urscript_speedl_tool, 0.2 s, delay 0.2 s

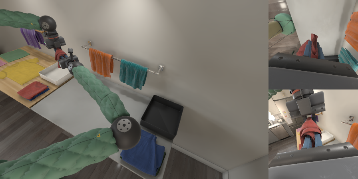R -443 483 763, -68 8 72, 73 0 69, 11. L -481 504 798, 6 100 -7, 72 0 69, 13. Base. Camera 1011, 6 70 71, 100 -9 0

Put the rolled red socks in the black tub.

speedl(in_tool([-0.001, 0.002, -0.021, 0.01, -0.03, -0.22]), a=5) # right
rq_move(223) # right
speedl(in_tool([0.000, 0.000, 0.000, 0.00, 0.00, 0.00]), a=5) # left
rq_move(234) # left
set_base([0.000, 0.000, 0.00])
